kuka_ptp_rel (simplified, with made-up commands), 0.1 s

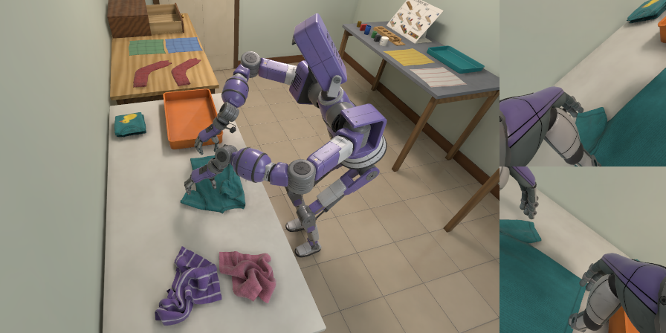R joints -47 145 65 99 57 -57 79, 610 -113 72, 0 0 -100, 100 -1 0, 50, tips 15 14 124, 21 80 125, 5 79 125, -12 80 122. L joints 115 31 -89 78 59 -57 45, 679 104 72, 0 0 -100, -98 17 0, 89, tips 15 5 124, 21 -99 126, 4 -98 125, -12 -99 122. Torso joints 342. Base. Camera 763 932 1034, -23 -66 -71, -96 28 5

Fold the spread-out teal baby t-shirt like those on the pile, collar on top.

R: PTP_REL {A1 -0.08, A2 0.09, A3 0.00, A4 -0.24, A5 0.09, A6 0.10, A7 -0.13}
R: GRIP(49.8)
L: PTP_REL {A1 -0.05, A2 -0.13, A3 0.00, A4 -0.31, A5 0.10, A6 0.09, A7 -0.18}
SET_base({forward 1.5, left 0.0, turn_left 0.00})
